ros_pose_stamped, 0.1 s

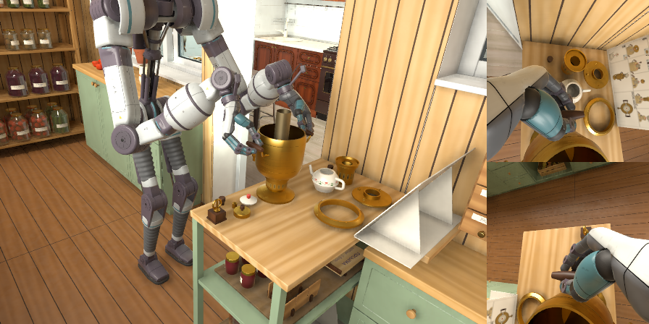R 656 -83 234, 74 36 -56, -12 -76 -64, 11, tips 22 43 153, 34 77 154, 9 73 154. L 688 171 236, 63 -53 -56, -7 -76 64, 13, tips 22 -41 153, 33 -76 155, 10 -74 154. Base. Camera 1365 -955 708, -59 68 -43, 74 67 5
right_pose: {position: {x: 0.6563, y: -0.0835, z: 0.2341}, orientation: {x: -0.862, y: 0.191, z: -0.367, w: 0.291}}
right_gripper: {position: 0.0115}
right_thumb: {thumb_x: 0.0216, thumb_y: 0.0430, thumb_z: 0.1525}
right_index: {index_x: 0.0339, index_y: 0.0770, index_z: 0.1541}
right_middle: {middle_x: 0.0093, middle_y: 0.0726, middle_z: 0.1543}
left_pose: {position: {x: 0.6878, y: 0.1709, z: 0.2361}, orientation: {x: 0.880, y: 0.083, z: 0.326, w: 0.334}}
left_gripper: {position: 0.0129}
left_thumb: {thumb_x: 0.0220, thumb_y: -0.0414, thumb_z: 0.1526}
left_index: {index_x: 0.0334, index_y: -0.0756, index_z: 0.1545}
left_middle: {middle_x: 0.0105, middle_y: -0.0740, middle_z: 0.1545}
base: {forward: 0.0000, left: 0.0000, turn_left: 0.000}

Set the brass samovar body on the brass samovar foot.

right_pose: {position: {x: 0.6547, y: -0.0840, z: 0.2321}, orientation: {x: -0.862, y: 0.190, z: -0.367, w: 0.292}}
right_gripper: {position: 0.0000}
right_thumb: {thumb_x: 0.0272, thumb_y: 0.0740, thumb_z: 0.1395}
right_index: {index_x: 0.0309, index_y: 0.0591, index_z: 0.1474}
right_middle: {middle_x: 0.0077, middle_y: 0.0560, middle_z: 0.1455}
left_pose: {position: {x: 0.6865, y: 0.1718, z: 0.2344}, orientation: {x: 0.880, y: 0.083, z: 0.326, w: 0.334}}
left_gripper: {position: 0.0000}
left_thumb: {thumb_x: 0.0285, thumb_y: -0.0736, thumb_z: 0.1396}
left_index: {index_x: 0.0305, index_y: -0.0578, index_z: 0.1483}
left_middle: {middle_x: 0.0079, middle_y: -0.0552, middle_z: 0.1446}
base: {forward: 0.0001, left: -0.0001, turn_left: 0.000}
